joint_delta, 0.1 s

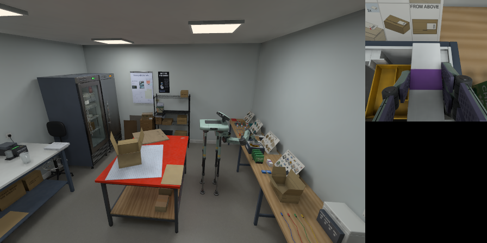R joints 63 104 -69 128 -104 83 71, 725 25 1006, 64 -2 -77, -2 -100 1, 43. Torso joints 618. Base. Camera -295 -2616 2255, -8 94 -33, 100 8 0

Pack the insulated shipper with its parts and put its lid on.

R499491483509485494510490 B500500500
